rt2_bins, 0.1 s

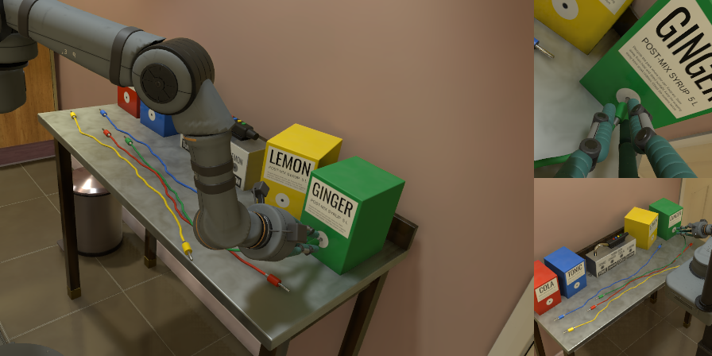R 554 -469 68, 88 2 -48, 48 2 88, 19. Camera -80 -893 605, 65 59 -47, 72 -68 15

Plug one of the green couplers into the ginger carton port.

0 130 128 128 128 128 128 236
